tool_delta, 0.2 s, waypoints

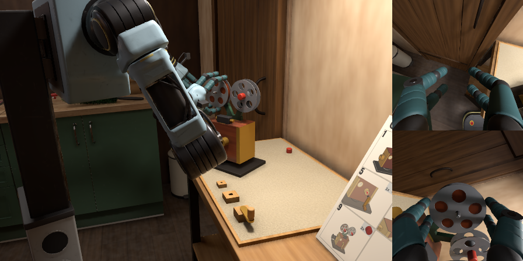R 56 210 1045, 71 -1 71, 19 -96 -19, 96, tips 19 -56 131, 19 57 131, -19 57 131, -19 -55 132. L -28 247 1315, 55 77 33, 53 -1 -85, 37, tips 19 27 131, 19 -26 131, -19 -26 131, -19 26 131. Base. Camera 456, -1 31 95, 100 5 0

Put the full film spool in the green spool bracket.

R500500500500500500515t500492500i500507500m500506500r500491499 L500500500500500500499t500500500i500501500m500500500r500500500 B500500500
